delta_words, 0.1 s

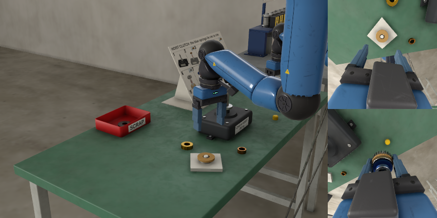R 430 515 1456, -1 100 1, 86 0 51, 57. L 133 503 1127, 0 100 0, 86 0 51, 78. Base. Camera 650, -1 37 93, 100 1 0

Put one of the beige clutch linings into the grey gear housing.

R left 6 down 2 away 5 tipaway 0 close 10 L left 6 down 3 away 5 tipaway 0 open 1 B495498503
